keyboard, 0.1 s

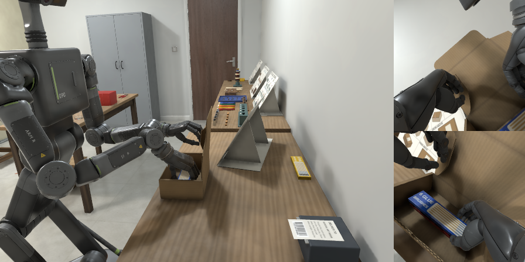R -69 488 916, -2 98 22, 100 0 8, 42, tips 15 16 124, 22 75 125, 4 72 125, -13 69 121, -28 69 109. L -11 389 1041, 77 61 -19, -56 79 26, 8, tips 16 -39 122, 21 -60 124, 4 -64 124, -13 -67 122, -27 -69 109. Base. Camera 535, -1 31 95, 100 4 0

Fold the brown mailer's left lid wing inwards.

R> x15 L> d7 s4 i2 q1 z16 index 0 -1 0
